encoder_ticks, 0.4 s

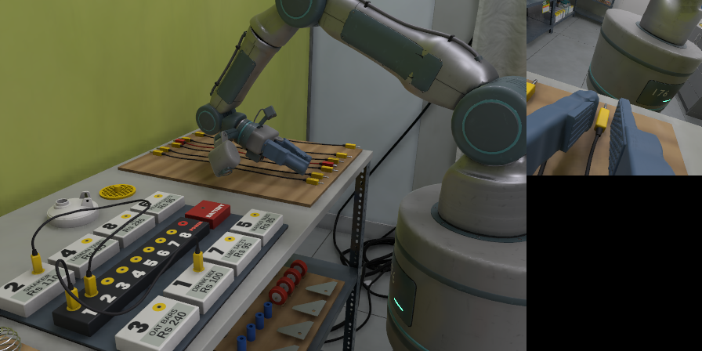R joints 38 59 83 -9 107 -11, 327 -276 908, -83 45 -35, 45 89 8, 17. Torso joints 164. Base. Camera 395 750 1283, 2 -93 -36, -100 -2 0
2476,2716,2994,1945,3267,1928,17,164,0,0,2048

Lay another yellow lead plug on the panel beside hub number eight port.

2483,2722,3040,1954,3217,1941,17,164,0,0,2048
